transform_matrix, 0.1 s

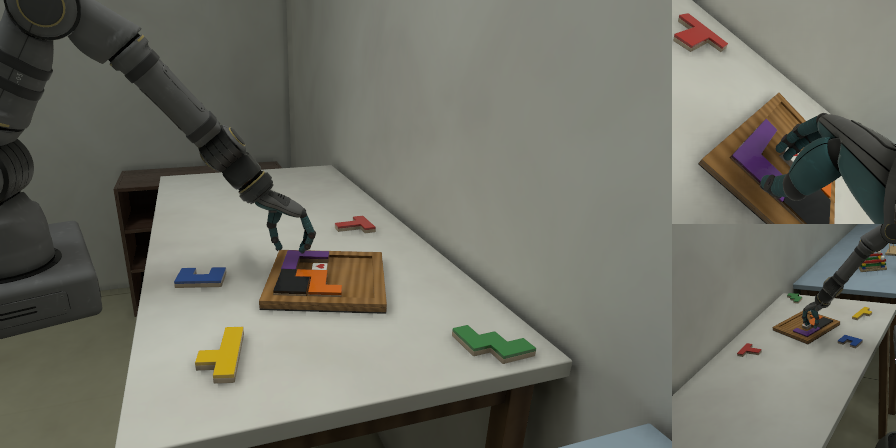R 503 -128 835, 4 2 -100, 83 -56 2, 31, tips 13 18 104, 18 61 105, 3 62 105. Base. Camera 134 -873 1188, 50 79 -35, 85 -53 0
matrix: 0.562 0.827 0.036 0.503 0.826 -0.563 0.022 -0.128 0.039 0.018 -0.999 0.835; gripper: 0.031; thumb: 0.013 0.018 0.104; index: 0.018 0.061 0.105; middle: 0.003 0.062 0.105
base: 0.000 0.000 0.000

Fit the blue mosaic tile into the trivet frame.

matrix: 0.555 0.831 0.036 0.503 0.831 -0.555 0.022 -0.128 0.039 0.018 -0.999 0.854; gripper: 0.032; thumb: 0.013 0.017 0.104
